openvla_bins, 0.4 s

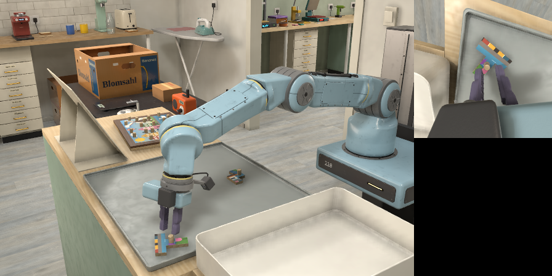R -71 191 919, -9 98 20, -84 -18 51, 21. Base. Camera 1417, -2 -93 -36

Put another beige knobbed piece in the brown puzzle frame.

128 140 133 128 128 128 73 128 128 128
